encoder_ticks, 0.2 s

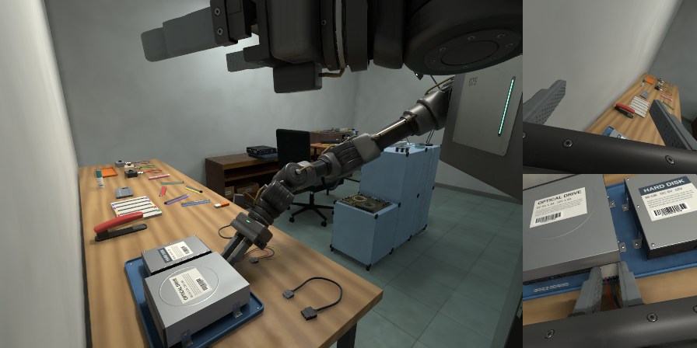R joints 56 -3 -71 56 -29 -21 -124, 658 161 29, 45 63 -63, 81 -58 0, 22. L joints 34 67 3 137 -57 -38 -68, 551 394 445, 99 -15 -7, -14 -99 6, 110. Torso joints 727. Camera 418 629 391, 29 -92 -26, -95 -30 0
2684,2016,1245,2685,1721,1806,636,22,2432,2807,2081,3609,1405,1610,1279,110,727

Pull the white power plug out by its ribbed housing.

2674,2050,1248,2744,1701,1782,653,0,2445,2810,2070,3616,1398,1606,1292,110,727
